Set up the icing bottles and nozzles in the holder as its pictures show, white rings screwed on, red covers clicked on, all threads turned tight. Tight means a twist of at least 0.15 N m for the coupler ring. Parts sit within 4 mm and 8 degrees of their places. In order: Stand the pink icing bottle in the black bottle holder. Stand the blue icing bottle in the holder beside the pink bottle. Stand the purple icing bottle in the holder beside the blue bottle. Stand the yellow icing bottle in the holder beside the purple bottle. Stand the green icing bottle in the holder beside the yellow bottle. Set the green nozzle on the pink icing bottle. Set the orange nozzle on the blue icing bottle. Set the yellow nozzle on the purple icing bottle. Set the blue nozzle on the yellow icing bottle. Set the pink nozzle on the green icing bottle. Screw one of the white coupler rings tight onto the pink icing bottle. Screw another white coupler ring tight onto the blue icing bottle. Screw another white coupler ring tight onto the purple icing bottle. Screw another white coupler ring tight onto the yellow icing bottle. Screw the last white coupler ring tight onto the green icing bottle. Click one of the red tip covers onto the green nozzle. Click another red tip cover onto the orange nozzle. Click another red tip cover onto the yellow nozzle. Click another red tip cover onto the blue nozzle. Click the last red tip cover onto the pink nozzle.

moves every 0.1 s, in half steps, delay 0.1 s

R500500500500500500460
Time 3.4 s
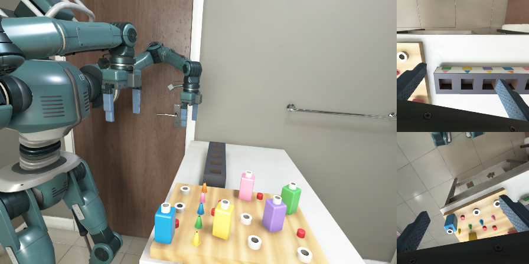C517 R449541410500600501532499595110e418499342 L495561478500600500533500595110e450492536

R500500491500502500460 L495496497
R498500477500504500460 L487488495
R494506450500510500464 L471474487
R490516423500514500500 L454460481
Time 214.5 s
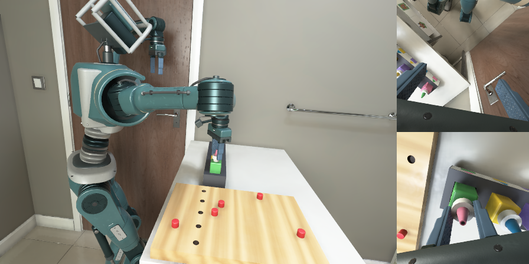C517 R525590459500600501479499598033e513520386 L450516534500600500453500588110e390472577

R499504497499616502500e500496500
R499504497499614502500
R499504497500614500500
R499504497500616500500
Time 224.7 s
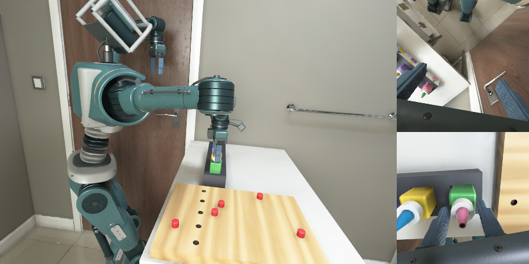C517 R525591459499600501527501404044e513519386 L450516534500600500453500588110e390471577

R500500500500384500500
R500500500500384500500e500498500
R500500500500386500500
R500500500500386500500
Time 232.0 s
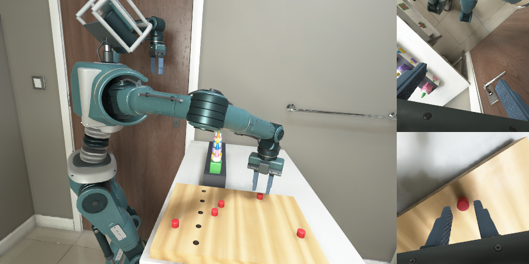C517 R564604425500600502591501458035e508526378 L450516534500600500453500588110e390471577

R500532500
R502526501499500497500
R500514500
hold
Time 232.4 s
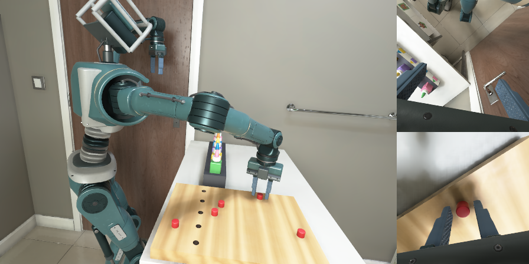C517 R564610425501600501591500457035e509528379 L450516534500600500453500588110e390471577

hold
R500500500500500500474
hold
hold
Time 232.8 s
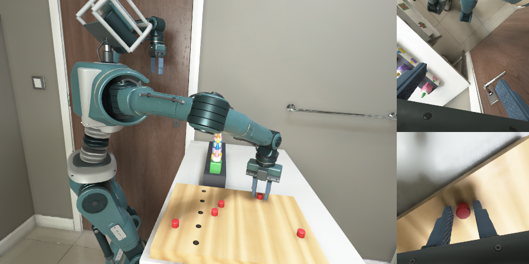C517 R563610425501600501591500457028e509528379 L450516534500600500453500588110e390471577

hold
hold
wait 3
R498482504500496500500
R497464510500490500500
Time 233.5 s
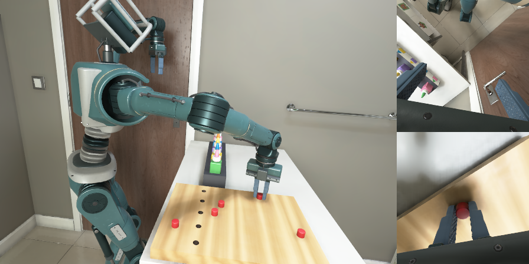C517 R563610425501600501591500458020e509528379 L450516534500600500453500588110e390471577

R492446537500482500500
R484438566500474500500
R479442590500470500500e524472537
R476454600499470502500
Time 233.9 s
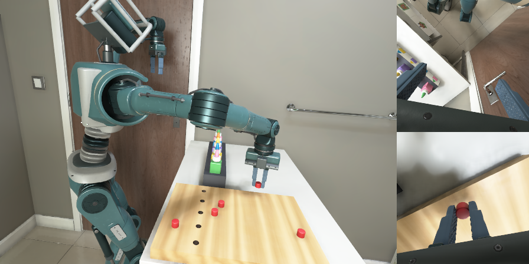C517 R562600432501600502595499469020e510525380 L450516533500600500453500588110e390471577

R475464606499470502500
R474470608502470501500
R471474609502468501500
R473474610500468500500
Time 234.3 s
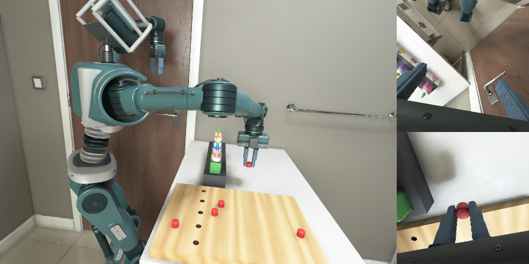C517 R556591454500600501600500491020e516520391 L450516534500600500453500588110e390471577

R473472610500470500500e526482581
R473474610500470500500e521482583
R473472610503470499500e516482587
R473474610502470501500
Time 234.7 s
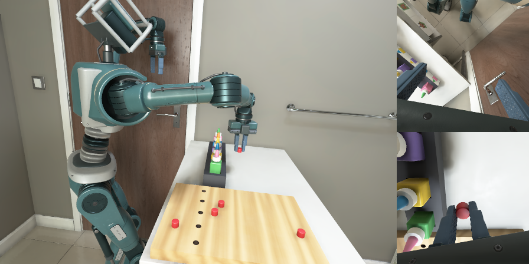C517 R549585480500600501599500517020e522516413 L450516534500600500453500588110e390471577

R473472610500470500500
R471474609500468500500
R472474607501468498500
R474474608500470500500
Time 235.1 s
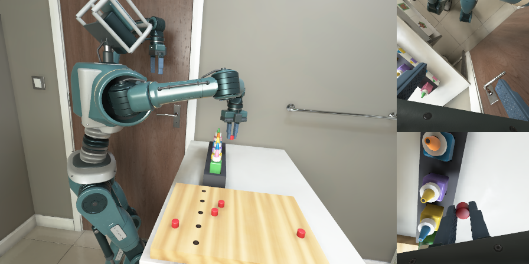C517 R543579503500600501592500539020e522515433 L450516534500600500453500588110e390471577

R473476610500470500500
R473480610500470500500
R472488607503470499500
R474500599503472499500
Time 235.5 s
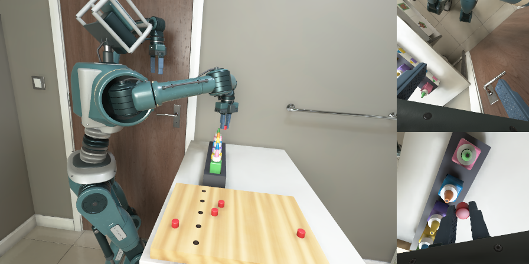C517 R538575523500600501583500556020e519515450 L450516534500600500453500588110e390471577

R481514571500478500500
R492524538500486500500
R497518514
R501506503501498498500
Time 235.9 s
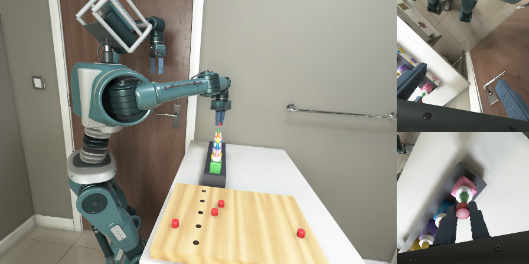C517 R534578539500600501572500569020e512520466 L450516534500600500453500588110e390471577

hold
hold
R503510499
R504520497
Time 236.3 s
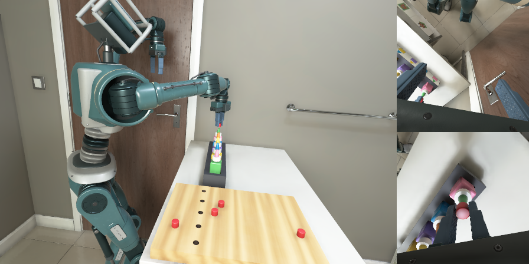C517 R534578539500600501572499570020e512520466 L450516534500600500453500588110e390471577

R501524498499500502500
R500522500
R499520502
R500518500
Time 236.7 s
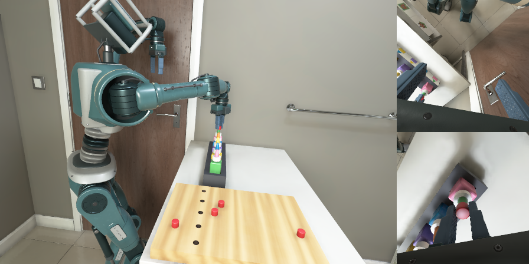C517 R534583539500600501572500569020e512522467 L450516534500600500453500588110e390471577

R500522500
R500528500
R500530500
R500530500
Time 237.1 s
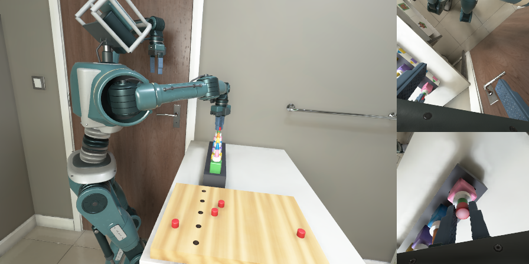C517 R534583539500600502572499569020e512523467 L450516533500600500453500588110e390471577

R500532500
R500530500
R500524500
R500514500
R500506500
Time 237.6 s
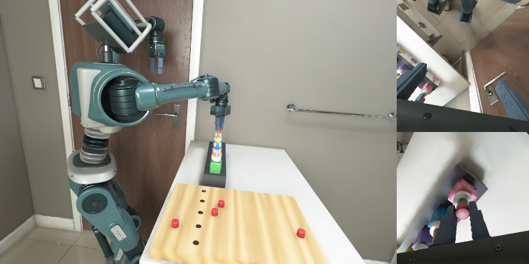C517 R534583539500600501572499569020e512523467 L450516533500600500453500588110e390472577

R500498500
R500492500
R500488500
R500488500
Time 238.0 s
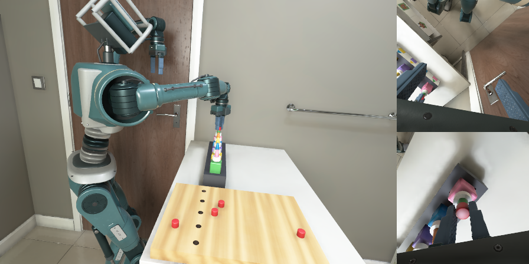C517 R534582539500600501572500570020e512522467 L450516534500600500453500588110e390472577

hold
hold
hold
R500506500
R498512499
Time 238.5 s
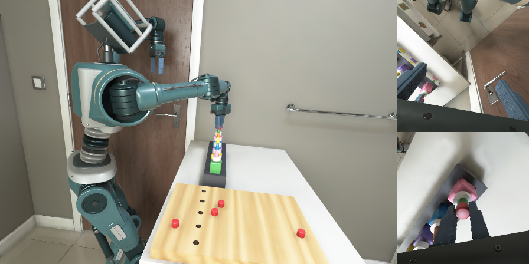C517 R534581539500600501572500570020e512522467 L450516534500600500453500588110e390471577

R498510499
R500504500
hold
hold
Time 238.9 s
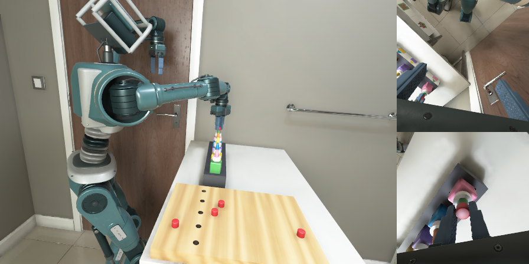C517 R534583539500600501572499570020e512522467 L450516534500600500453500588110e390471577

hold
hold
R500502500500500500513
hold
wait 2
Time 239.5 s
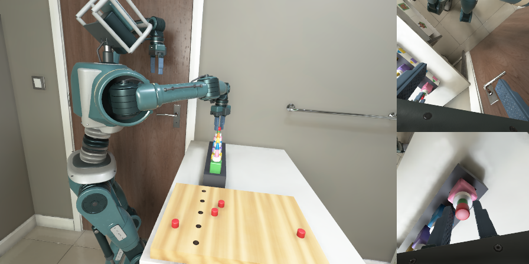C517 R534583539500600501572500570033e512523467 L450516534500600500453500588110e390471577

R501490498
R501474498
R498464481500498500500e509470478
R496464451500496500500
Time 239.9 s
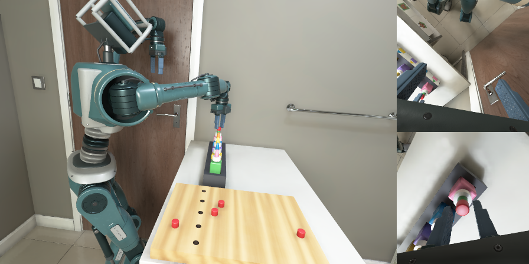C517 R534579538500600501571500570033e513520465 L450516534500600500453500588110e390471577

R497472418500494500500
R497484397
R495494387500494500500
R493500386500494500500
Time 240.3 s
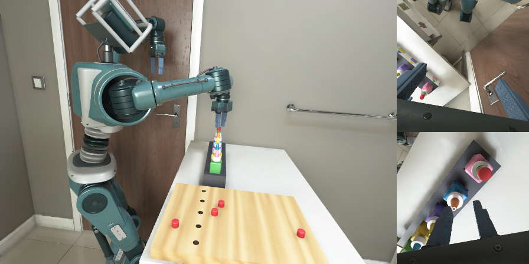C517 R533575518500600501569499573033e521514443 L450516534500600500453500588110e390471577

R493502386500494500503
R494504385499494502500e504492387
R495504383499494502500
R493504382499494502500
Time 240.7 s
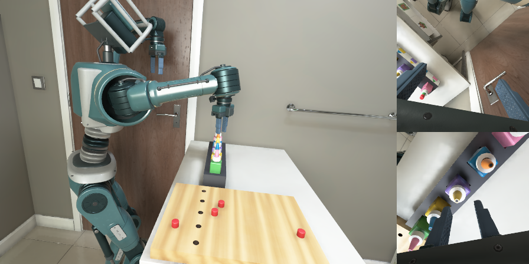C517 R532575494500600502566499576036e522512418 L450516534500600500453500588110e390471577

R494504385498494499500
R494504385498494499500
R494504385
R494502385499496502500
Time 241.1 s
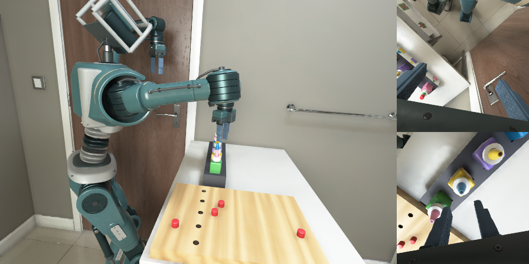C517 R531576472500600502563498578036e519514400 L450516534500600500453500588110e390471577

R494504385499494502500e446520398
R493504386497494501500
R493504386498494499500
R492504384500494500500
